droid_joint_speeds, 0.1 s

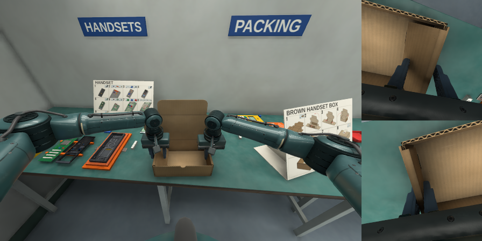R joints 75 29 -84 89 76 -88 58, 492 -115 42, 1 -1 -100, -3 100 -1, 9. L joints 87 30 -99 92 87 -79 65, 483 116 53, 1 0 -100, -5 100 0, 46. Torso joints 318. Base. Camera 117 2 504, 82 2 -57, 3 -100 0

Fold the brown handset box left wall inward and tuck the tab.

[0.00, 0.00, 0.00, 0.00, 0.00, 0.00, 0.00, 1.00, -0.02, 0.05, -0.03, 0.06, -0.10, 0.05, 0.04, 0.95, 0.000, 0.000, 0.000, 0.00]
